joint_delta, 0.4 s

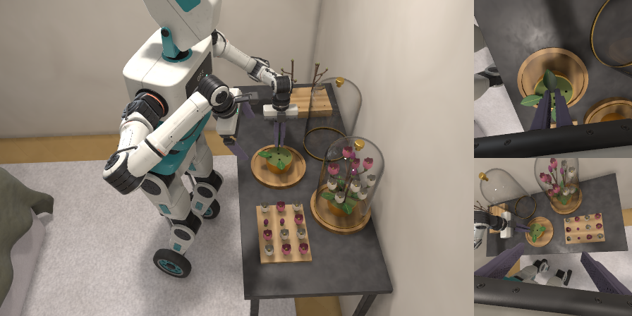R joints 125 63 -86 114 -58 89 -129, 385 -191 446, 21 37 -90, 18 -92 -34, 128. L joints 38 29 -42 115 55 -106 170, 415 109 123, 9 -20 -97, 92 39 0, 9. Torso joints 389. Base. Camera 677 -1008 1336, -24 61 -75, 93 36 -1

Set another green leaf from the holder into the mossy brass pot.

L489502495494489514493499 B500500500
